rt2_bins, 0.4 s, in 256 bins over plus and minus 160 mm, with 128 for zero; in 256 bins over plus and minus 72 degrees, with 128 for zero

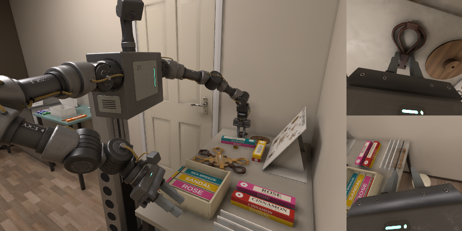R 434 -417 1049, 76 14 -64, 18 -98 0, 36. L 555 573 855, 0 0 -100, 98 -21 0, 27. Base. Camera 584 -793 1423, -36 88 -30, 93 37 -4

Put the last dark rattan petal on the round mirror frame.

0 128 128 128 128 128 128 172 128 127 139 128 128 128 224 128 128 128
